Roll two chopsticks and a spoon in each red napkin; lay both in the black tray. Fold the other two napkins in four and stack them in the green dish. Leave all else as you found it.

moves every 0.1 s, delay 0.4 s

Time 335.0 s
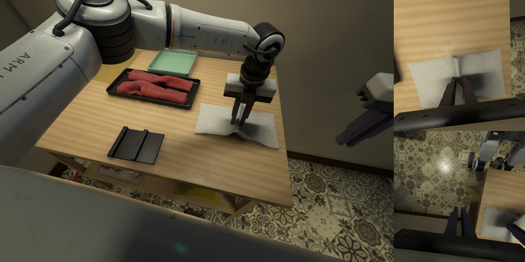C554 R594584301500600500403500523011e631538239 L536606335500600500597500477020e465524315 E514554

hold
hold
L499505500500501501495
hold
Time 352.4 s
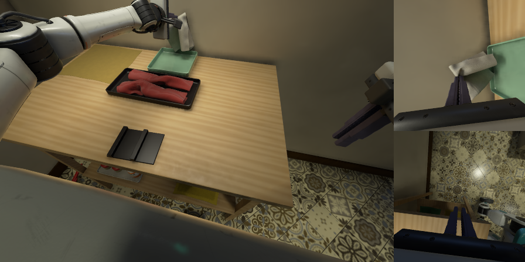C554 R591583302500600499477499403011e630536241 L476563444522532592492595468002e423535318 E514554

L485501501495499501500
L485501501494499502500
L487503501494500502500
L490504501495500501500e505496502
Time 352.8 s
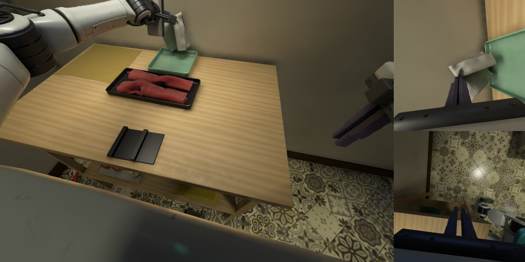C554 R591583302500600499477499403011e630536241 L471562445522538590491593463002e422532317 E514554

L493505500496500501500
L496503500
L499503500499500500500
L500503500
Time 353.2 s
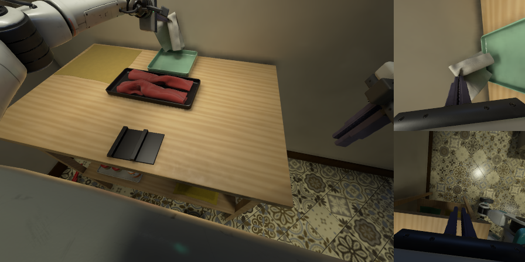C554 R591583302500600499477499403011e630536241 L464563445520547586489588455002e423530318 E514554

L502506500
L503508499
L505507499
L507505498499500500500
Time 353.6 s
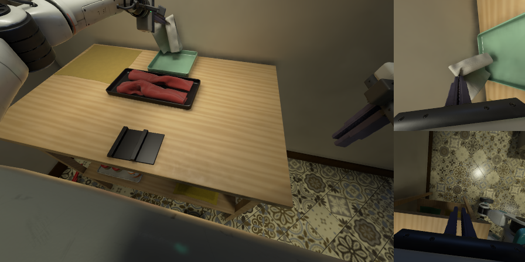C554 R591584302500600499477499403011e630536241 L463565445520550585488587452002e424530318 E514554

L510504497
L510504497
L510503497499500501500
L510503497
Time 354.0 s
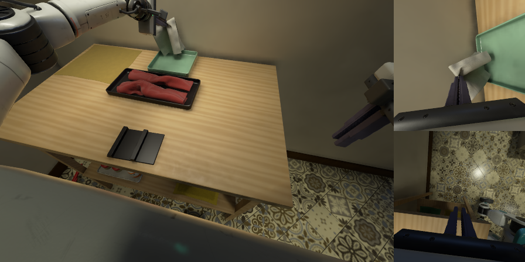C554 R591584302500600499477499403011e630536241 L464568445520550585489587452002e424531318 E514554

L510504497499500500500
L510506496499500500500
L509506496499500500500
L509505497499500500500
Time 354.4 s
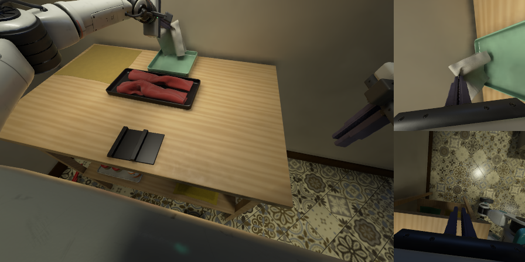C554 R591584302500600499477499403011e630536241 L469569444520551584488586450002e426531318 E514554

L509505497498500500500
L508505497
L506503498
L504502499
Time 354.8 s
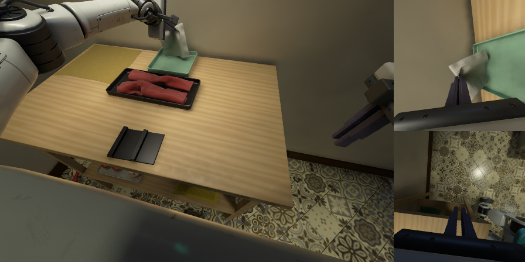C554 R591584302500600499477499403011e630536241 L473572442520552583488585449002e428531319 E514554

hold
hold
hold
hold
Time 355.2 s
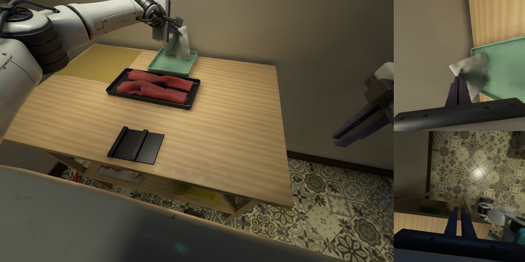C554 R591584302500600499477499403011e630536241 L476573441519553582488585448002e429531319 E514554

hold
L500500501
L501500503501500500500
L502500505503500500500
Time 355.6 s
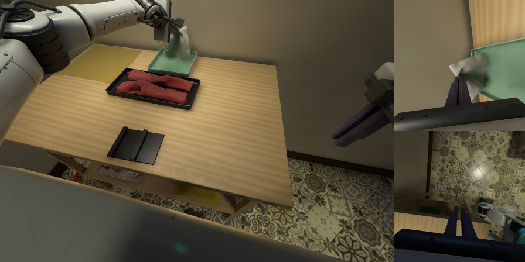C554 R591584302500600499477499403011e630536241 L476574441520553582488585448002e429532319 E514554

L502501507504500499500
L502504506503500499500
L501505504503500500500
L500505502
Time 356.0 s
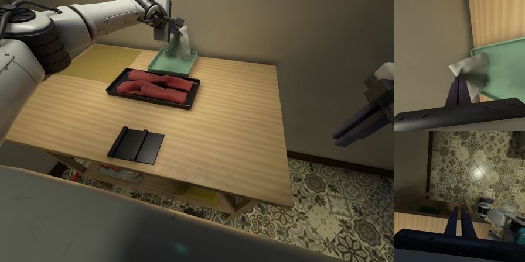C554 R591584302500600499477499403011e630536241 L477574442520553582488585448002e430532319 E514554

L499504500
L499503498499500500500
L499503496497500500500
L498502493495500501500
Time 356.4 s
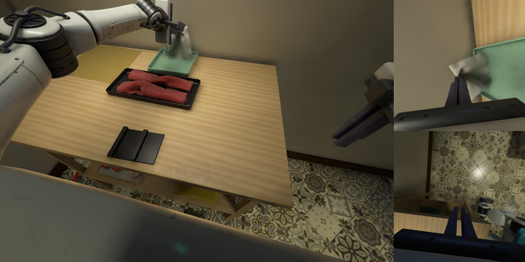C554 R591584302500600499477499403011e630536241 L477575444520548585488588453002e432534319 E514554

L498503490494500502500
L497504488493500502500
L497505487492500501500
L497506487492500501500
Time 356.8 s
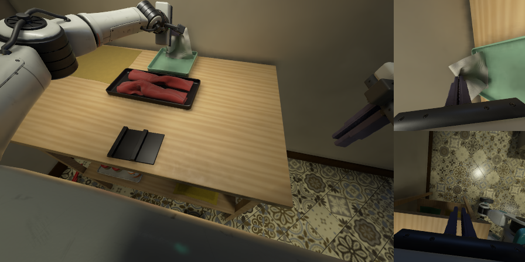C554 R591584302500600499477499403011e630536241 L477576443520550584488587452002e431534319 E514554

L497507487493500502500
L497508486493500502500
L497509486492500502500
L497509486492500502500
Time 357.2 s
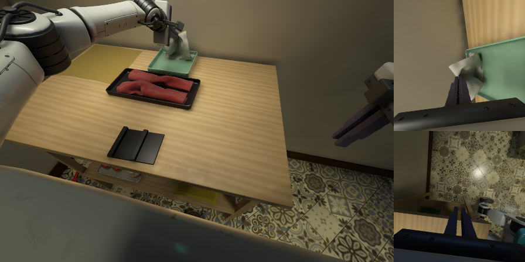C554 R591584302500600499477499403011e630536241 L475578438518560578486580442002e428532319 E514554

L497510486492500502500
L496512486492500502500
L496513487493500502500
L497513487493500502500
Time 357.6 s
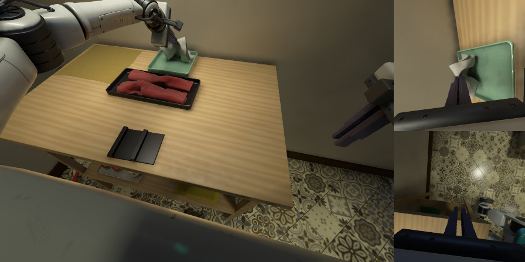C554 R591584302500600499477499403011e630536241 L474582432517568571484573434002e427530318 E514554

L497512488493500501500
L498509491495500501500
L498506494497500501500
L500503497
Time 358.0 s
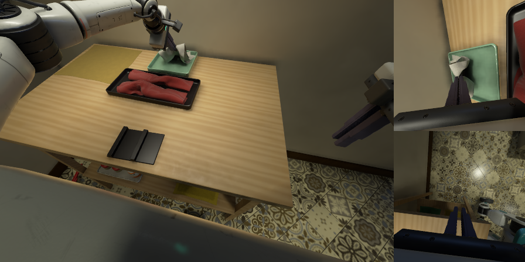C554 R591584302500600499477499403011e630536241 L473587426515576563482565426002e426531318 E514554

hold
hold
L500500500
hold
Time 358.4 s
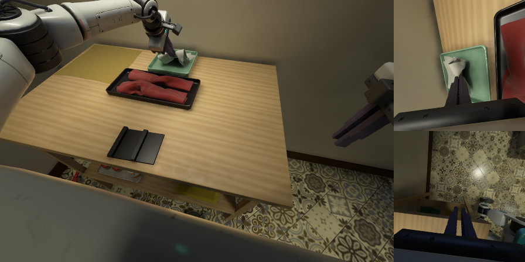C554 R591584302500600499477499403011e630536241 L472590423513580558481560422002e426531318 E514554

L499501498499500500500
L499502496498500500500
L498503493497500501500
L497503489496500501500
L497504488495500501500
L497505488495500501500
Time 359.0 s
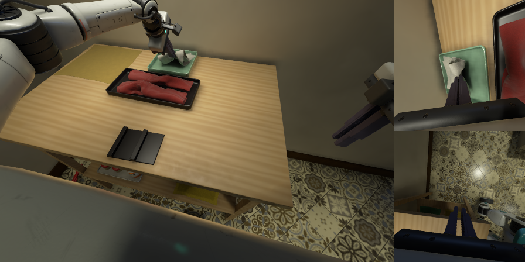C554 R591584302500600499477499403011e630536241 L472591422514581557481559421002e425531318 E514554

L498506489495500501500
L497506489495500501500
L497506490495500501500
L498505491495500501500
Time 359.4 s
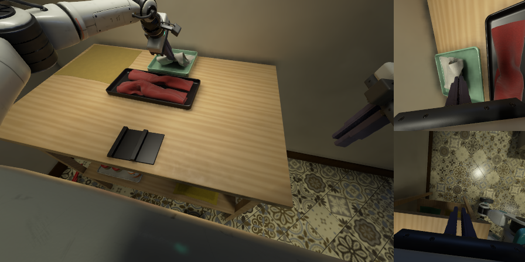C554 R591584302500600499477499403011e630536241 L471592418513584553480555419002e424530318 E514554

L499504493496500501500
L499503496
hold
hold
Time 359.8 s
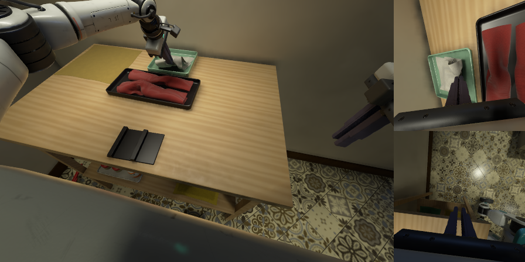C554 R591584302500600499477499403011e630536241 L470595414511588547480548415002e423530318 E514554

hold
L500501500
L500502500
L501504500502500499500
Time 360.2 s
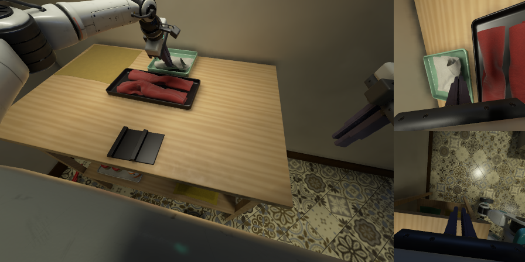C554 R591584302500600499477499403011e630536241 L469596412511589544479545413002e423530318 E514554

L501505500503500499500
L500507500503500499500
L500507501503500499500
L500507501
L501505501502500500500
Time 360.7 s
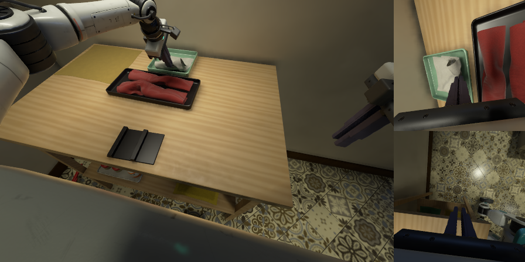C554 R591584302500600499477499403011e630536241 L469597412511589545480546414002e423531317 E514554

L500504501502500500500
L500503501
L500502500501500500500
hold
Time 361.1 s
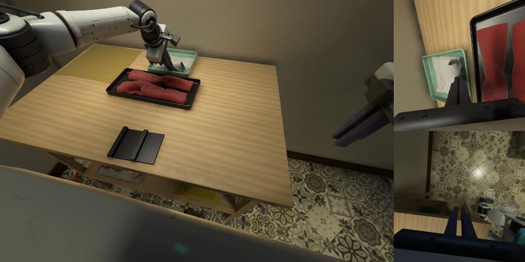C554 R591584302500600499477499403011e630536241 L469600412512587549480550416002e420533317 E514554

hold
hold
L500499502500500500510
L500498503500500500518
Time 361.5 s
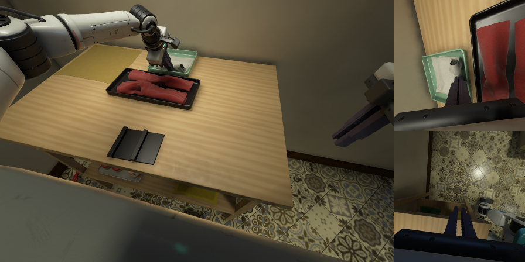C554 R591584302500600499477499403011e630536241 L470601412512585551480552417002e419533317 E514554

L501497504
L501497504
L500497501
L500496498
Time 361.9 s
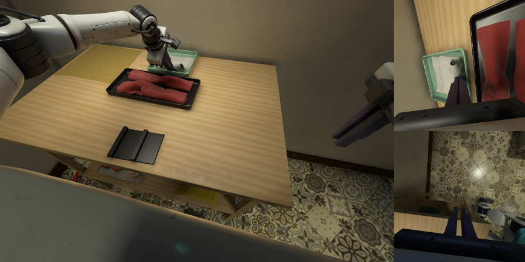C554 R591584302500600499477499403011e630536241 L470601413512585551480552417012e420533317 E514554

L499493496
L499491495
L498489494e492491497
L498488494e493489497
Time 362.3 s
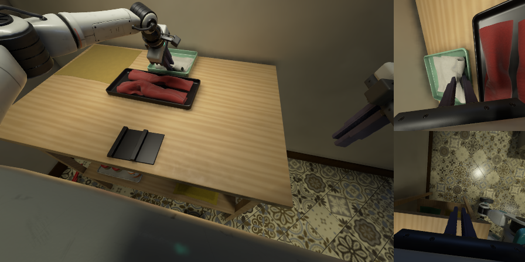C554 R591584302500600499477499403011e630536241 L470599413512585551480552417020e420532317 E514554

L499488495
L500488496
L500487498
L500486499
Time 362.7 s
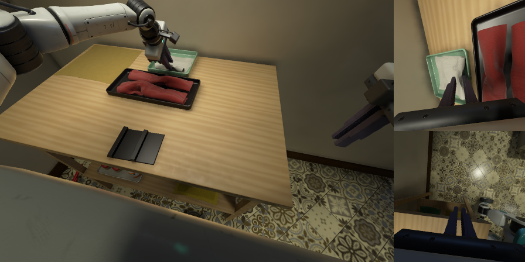C554 R591584302500600499477499403011e630536241 L469595411512585551480552417020e417529316 E514554

L500487499
L500488499
L500491499
L500495500
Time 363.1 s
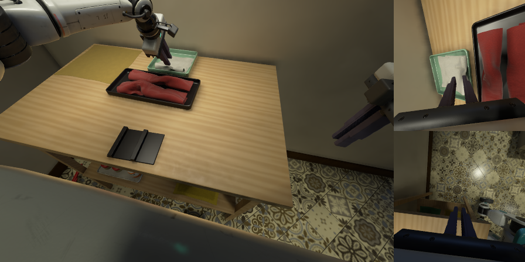C554 R591584302500600499477499403011e630536241 L469589410512585551480552417020e416526315 E514554

L500498500
hold
hold
hold
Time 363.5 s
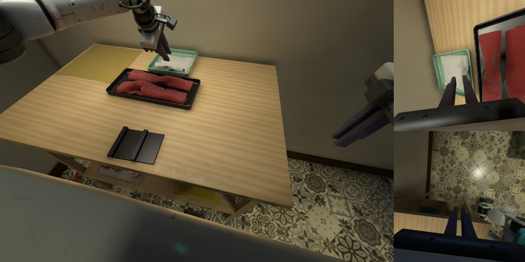C554 R591584302500600499477499403011e630536241 L469585409512585551480552417020e416525315 E514554

R499500501 L500500499499498499500
R498500503501500500500 L501499497499495497500
R496499506 L503498494498491495500
R494499509501500500503 L504498492497487494503
R493499510502500500500 L505498492497485494500
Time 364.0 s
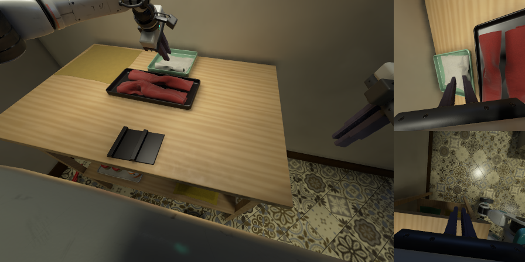C554 R591584302500600499477499403011e630536241 L469585409512586550481552416020e416525315 E514554

R493499510502500501504 L505498491497484494500
R492499510502500501500 L505497490496484493500
R493499510 L505497490496484493500
R493499510502500500500 L505498490496484493500
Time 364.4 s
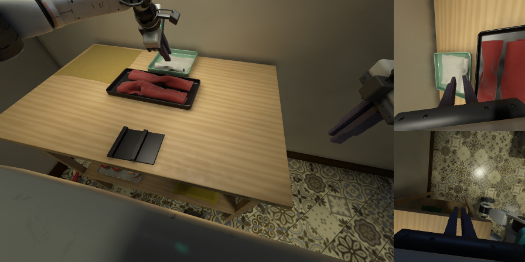C554 R589583305500600501477501403011e629536244 L471584406510586549501549413020e416523315 E514554

R493499510 L505498490497484493500
R492499510502500501500 L505497490497484493500
R492499511502500501504 L505497491496484493503
R493499511 L506497491496484492500
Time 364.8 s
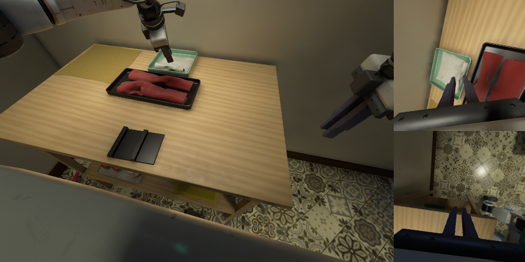C554 R586583310499600504477503403015e627536247 L473583402507588547527543414023e417522315 E514554

R493499510502500500505 L506498490497484493500
R493499510 L505498490497485493500
R493499510502500501500 L505497490496485493500
R493500510 L505497491496484493500
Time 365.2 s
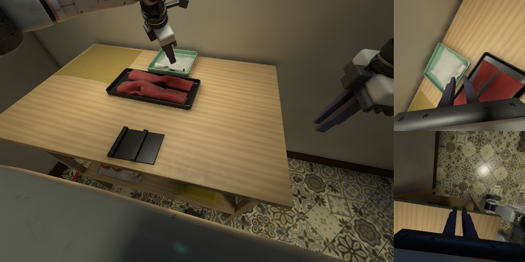C554 R582582314498600506477505403015e625536251 L475582398506590544552534422023e418521315 E514554

R493500510502500501500 L506498490496484493500
R492499510 L506498490496484493500
R492498510502500500504 L506498490497484493500e501495499
R493499510502499500500 L506497490497484493503
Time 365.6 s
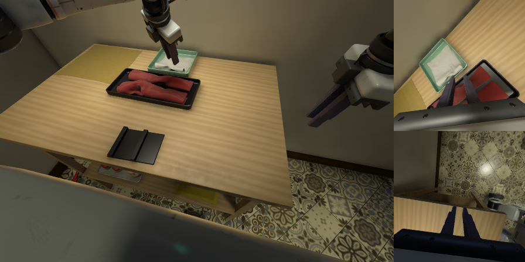C554 R579582318497600508477507403020e623536254 L477581393506591540572524435026e418520315 E514554

R493499510502499501505 L505497490496485493500
R493499510502500501500 L506498491496485493500
R492499510 L506499491496484493504
R493499510502500500500 L507498491496484493500
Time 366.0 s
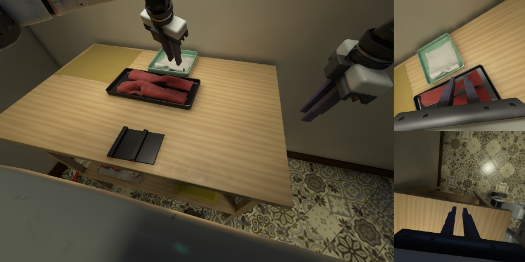C554 R576582322497599511477510403020e621536257 L480580390506592538586514451026e419519315 E514554

R493499511 L508498491497484494500
R493499510502500501500 L509499491497484494500
R493499510502500501504 L509500492496484494500
R493499510 L509500492496484494500
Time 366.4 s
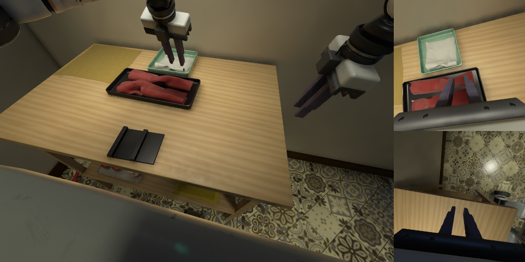C554 R573581327496599513477512403025e619536260 L483578385508594534597501475030e419518315 E514554

R492499510502500500505 L509500492496483495503
R492499510 L510501492496483495500
R493499510502500501506 L510500492496484494500
R493499511502500501500 L510501492497484494500
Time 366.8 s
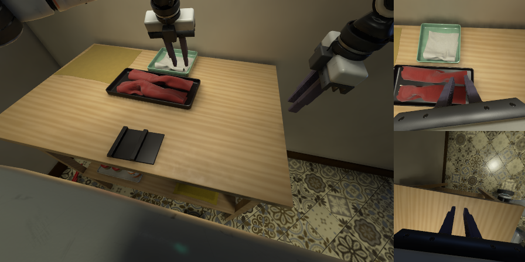C554 R570581331495599515477514404025e617536263 L486578382509595531600492497030e420518315 E514554

R492499511 L510500492497484494500
R493499510502500500500 L510500492496484494500
R493499510 L510500492496484494500
R493499510502500501503 L511500492496484494500
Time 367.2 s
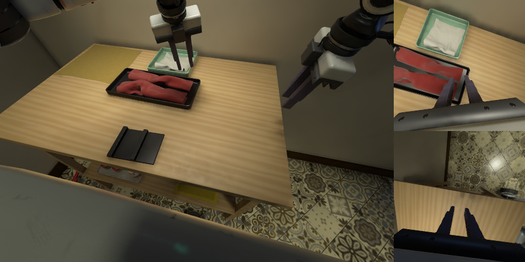C554 R566580336494598518477516404031e613536266 L491578378509596528595483525033e423518316 E514554

R493499510502500501504 L510500492496484495503
R493499510 L510500492496484495500e504496500
R493499510502500500500 L511500493497484494504
R492498510 L510500493497483494500
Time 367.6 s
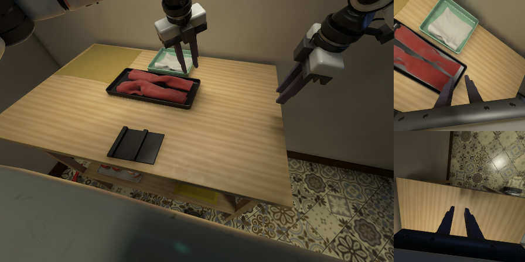C554 R563580341494598520477518404034e610536269 L495578374512596525584477549033e425518316 E514554

R493499510502499501500 L510501492496483494505
R493499510502499501500 L510500492496484494500
R493499510502500501504 L510500492496484494500
R492499510 L511500492496484494500
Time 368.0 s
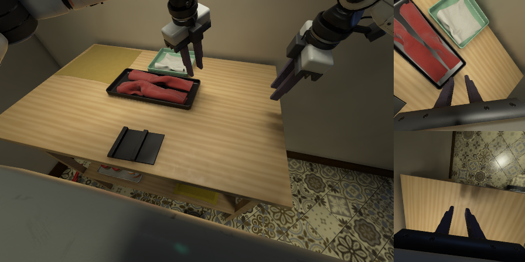C554 R560580345493597522477520405035e607536272 L500579371514596523567474569037e427517317 E514554

R493499510502500500500 L511500493496484495500
R493499510502500500500 L510500493497484495500
R494499509 L509499493497486495500
R495499507501500500500 L506499495497490496500
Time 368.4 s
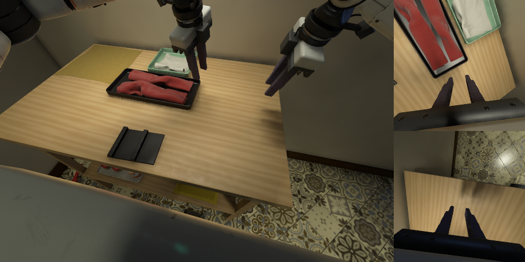C554 R557579349492597525477522405035e605536274 L504579368517596521549473583038e427517317 E514554

R497500504 L504500497498493497500
R499500502
hold
L500500500
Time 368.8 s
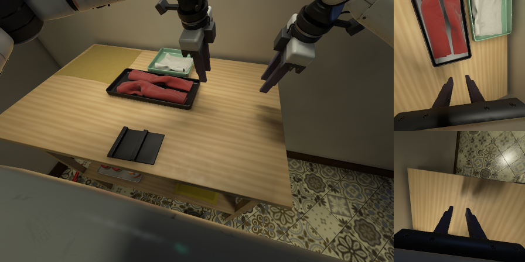C554 R554579353492596527477524406039e602535276 L508578365519596520526475593038e428517317 E514554

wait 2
B500500503
B499500509
B498500517
B497500524
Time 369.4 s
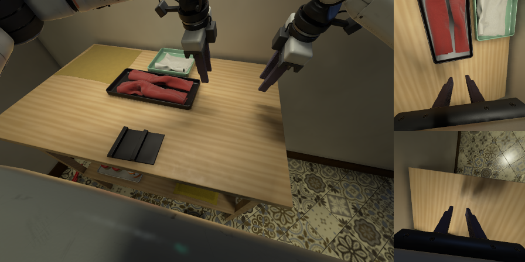C554 R554579354492596527477525406039e601535277 L509579365520596520523475594038e428518317 E514554

R498500500 L499500500 B497500530
Re502496499 B496500535
B495500542
B495500548
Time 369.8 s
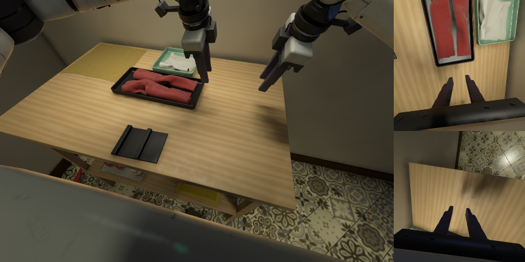C554 R554579354492596527477525406039e602535276 L509579365520596520523475594038e429518318 E514554

L499500500 B494499553
B494499558
B493500563
R499499500 B493500568
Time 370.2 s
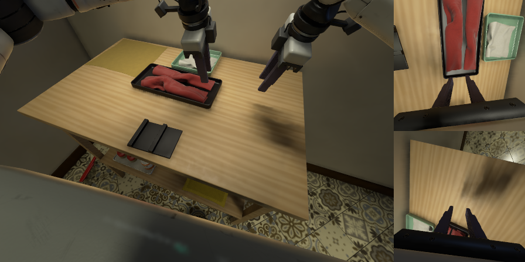C554 R553579354492596527477525406039e601534277 L508579365520596520523475594038e428518317 E514554

B492500572
B492499575
R500500500 B491499577
L499499500 B491499580
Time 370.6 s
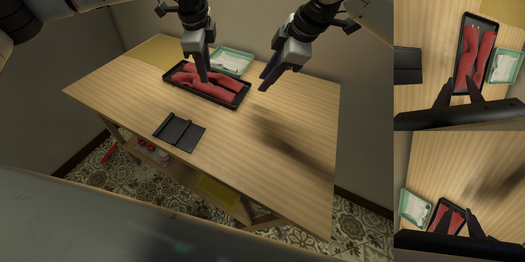C554 R553579354492596527477524406039e603534274 L508579365520596520523475594038e431518319 E514554

B491500582
B491499583
B491499584
R500500500 B491499585
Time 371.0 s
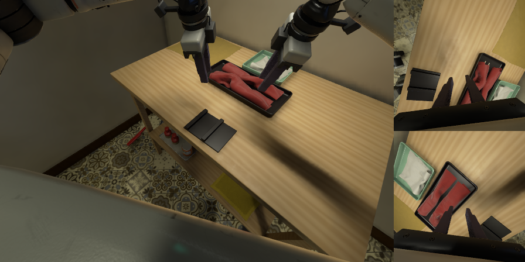C554 R553579354492596527477524406039e601534277 L508579365520596520523475594038e428518317 E514554

B491500584
B491500583
B491499582
B491499580
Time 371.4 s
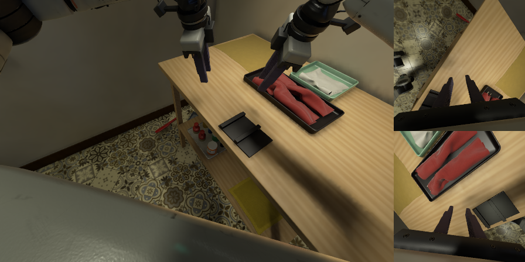C554 R553579354492596527477524406039e603534274 L508578365520596520523475594038e431518319 E514554

B491499577
B492500574
B492500571
B493499567
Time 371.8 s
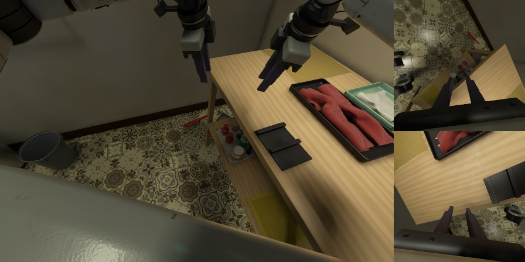C554 R553579354492596527477524406039e603534274 L508579365520596520523475594038e431518319 E514554

L501500500 B493499563
R501500499501500501500 B494500558
R501500500 B494500552
B495500547
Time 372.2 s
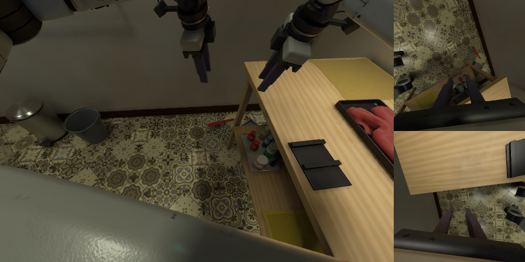C554 R553579354492596527477524406039e601534277 L508579365520596520523475594038e428518317 E514554

R501500500 L501500499 B496500541
B496500535
B497500529
B497500523
